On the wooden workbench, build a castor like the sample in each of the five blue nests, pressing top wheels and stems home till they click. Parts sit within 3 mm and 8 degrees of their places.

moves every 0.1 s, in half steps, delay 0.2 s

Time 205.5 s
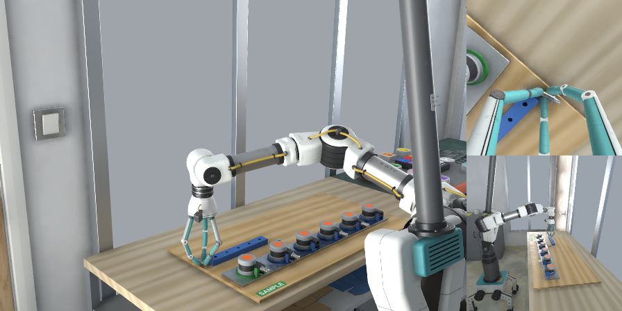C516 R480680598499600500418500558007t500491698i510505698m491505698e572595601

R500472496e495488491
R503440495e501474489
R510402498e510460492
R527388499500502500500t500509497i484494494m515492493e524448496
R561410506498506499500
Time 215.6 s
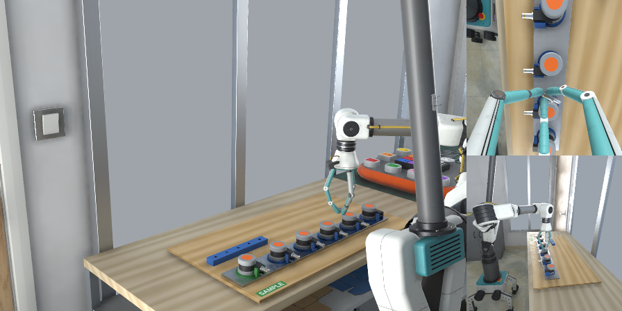C516 R594661652500600499471501596008t500491699i508505699m489506699e680594614

R628496548501470498500i490498496m515493494
R626498547499470497500
R623506548499472497500e548540474
R616522545498472499500
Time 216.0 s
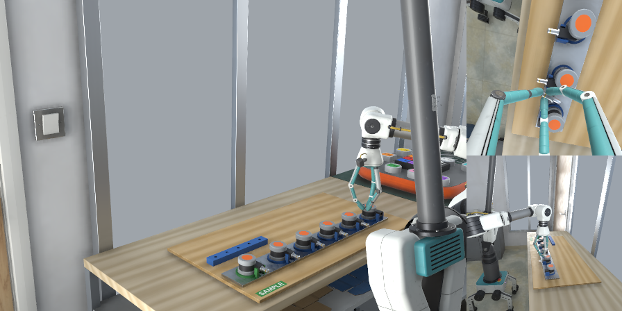C516 R616661661501600499455502589008t500491699i508505699m490506699e692605610

R592544534498478499500
R557568520501486498500
R525568507
R507544499t499504499i490498497m516493494
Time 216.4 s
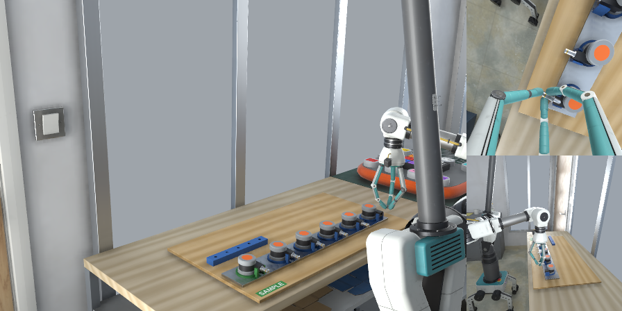C516 R636668669501600497441503581008t500491699i508505698m490506699e699611606

hold
hold
hold
hold
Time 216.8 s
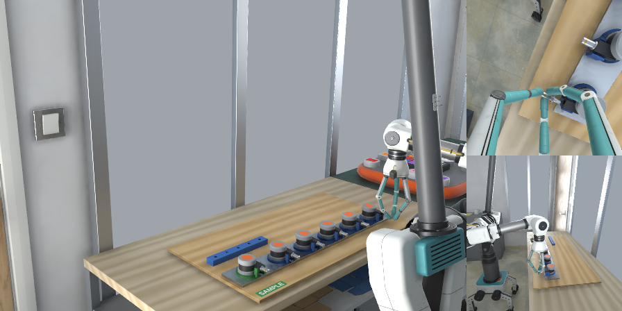C516 R637674669502600498441503580008t500491699i509505699m490506699e700614605

hold
hold
R497496497
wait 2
R496496500498494499500
R492496503496488498500
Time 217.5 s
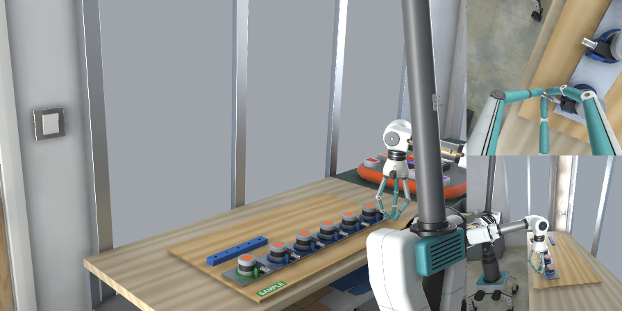C516 R637674669502600498441503581008t500491699i509505699m490506699e700614605

R489496506
R489496506498492499500t499503499i489498497m516493493
R490496508
R488496512
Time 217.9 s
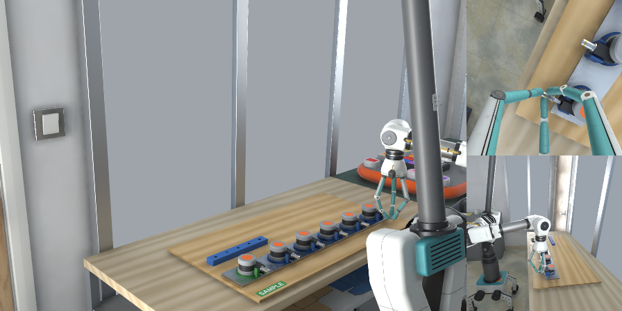C516 R635674670503600496436505577008t500491699i509506699m490506699e698612607

R485496513t499503499m516494494
R485496513
R486498511
R490498508
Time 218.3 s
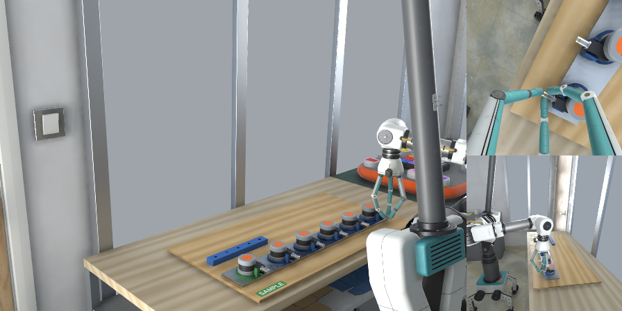C516 R633674673503600496436505577008t500491699i510506699m491505699e695610609

R491498505i488498496m515495494
R495498502502500501500t499506498i487498496m517495494
R496498500t499508497i485498495m518495493
Rt499510497i484498494m520494492
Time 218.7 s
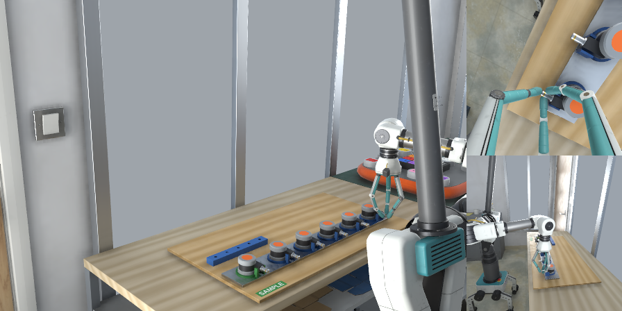C516 R632674674503600496436505577008t500489699i509503699m491504698e694609610

Rm518495493
Rm517496494
R497496497t500505498i492499497m509498497
R502496492t500500499i500500501m501500500
R504496491t500499500i501501500m499500500
R504496491t500498500i501501500m499501500
R503494495t500498500i501501499m499501499
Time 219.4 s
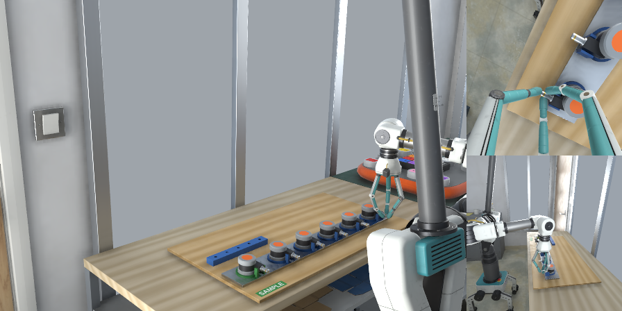C516 R632674673503600497436504577010t500488699i510503699m490504699e694610609

R500492496t500497500i502501500m498501500
R500476496i502501500m498501500
R500448496i502502500e493480501
R499414497t500495500i505505500m495504500e488468503
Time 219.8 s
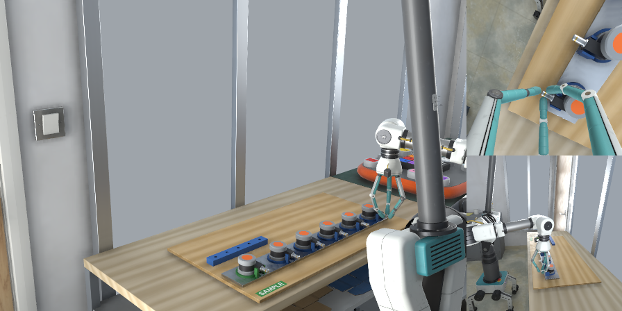C516 R633673673503600497436504577015t500485699i512505699m488505699e695610609

R499386497t500494500i505505500m495505500e483458503
R500378496m496504501
R500384496m498502501
R500410496i501501500
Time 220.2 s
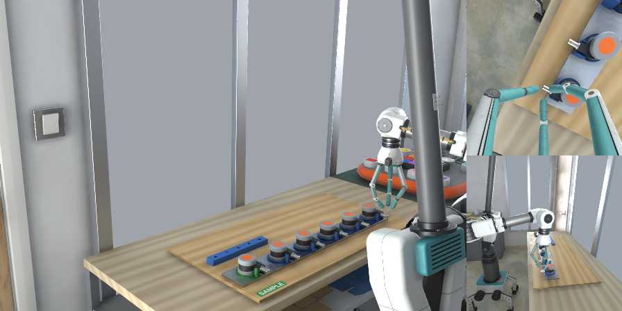C516 R633659673502600497436504577027t500480699i517509699m483509699e693604609

R499448497
hold
hold
hold
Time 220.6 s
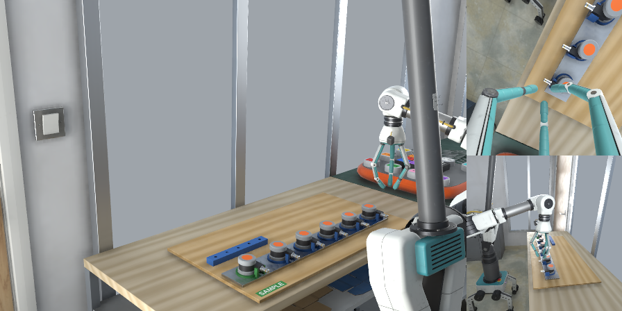C516 R633646673502600497436504577029t500479699i518511699m482510700e691600610

hold
hold
hold
hold
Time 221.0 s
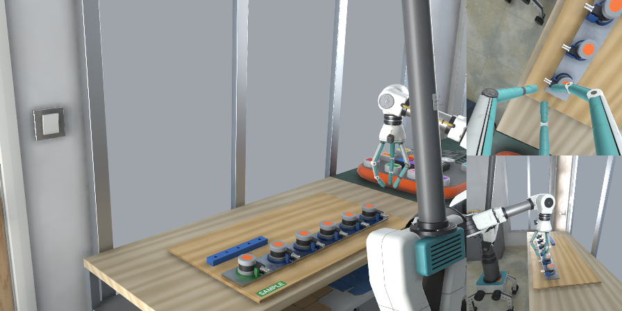C516 R633646673503600497436504577029t500479699i518511699m482510700e691600610

hold
hold
hold
hold
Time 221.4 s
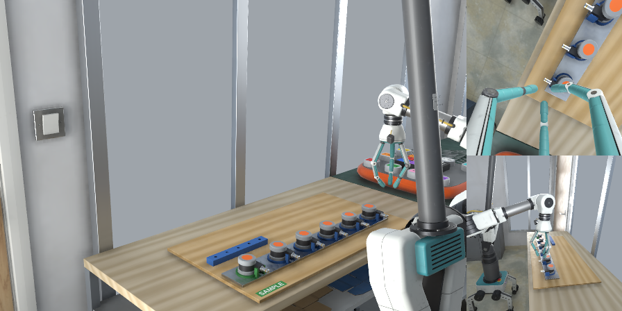C516 R633646673503600497436504577029t500479699i518511699m482510700e690600610

done
